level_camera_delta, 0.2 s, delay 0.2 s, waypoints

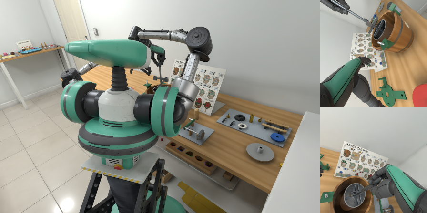R -36 319 1000, 3 99 16, 92 -9 38, 0, tips 14 41 123, 25 55 126, 6 48 123, -10 43 56, -22 42 51. L -182 446 1209, 17 89 42, -92 0 38, 96, tips 15 26 115, 21 -119 116, 4 -120 117, -13 -120 113, -27 -114 95. Base. Camera 669, -5 52 86, 100 9 0

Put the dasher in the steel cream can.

R498531513491510501500t502507498i497494498m500499499r500500500l500500500 L500499499t500501499i500500500m500500500r500500500l499498498 B500500500
